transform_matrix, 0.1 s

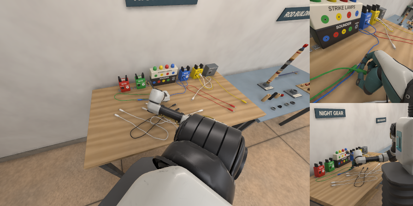R 360 -531 22, 39 -11 -92, -27 -96 0, 1, tips 18 35 106, 21 56 108, 6 45 63, -10 43 56, -22 42 51. Base. Head -51 49. Camera 48 -67 627, 40 -51 -76, -78 -62 1
matrix: 0.883 -0.268 0.386 0.360 -0.246 -0.963 -0.106 -0.531 0.401 -0.001 -0.916 0.022; gripper: 0.001; thumb: 0.018 0.035 0.106; index: 0.021 0.056 0.108; middle: 0.006 0.045 0.063; ring: -0.010 0.043 0.056; little: -0.022 0.042 0.051
base: 0.000 0.000 0.000
head: -0.898 0.849

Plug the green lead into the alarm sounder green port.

matrix: 0.813 -0.461 0.356 0.330 -0.426 -0.887 -0.177 -0.507 0.398 -0.008 -0.918 0.006; gripper: 0.000; thumb: 0.020 0.046 0.101; index: 0.021 0.046 0.102; ring: -0.010 0.042 0.056; little: -0.021 0.041 0.051
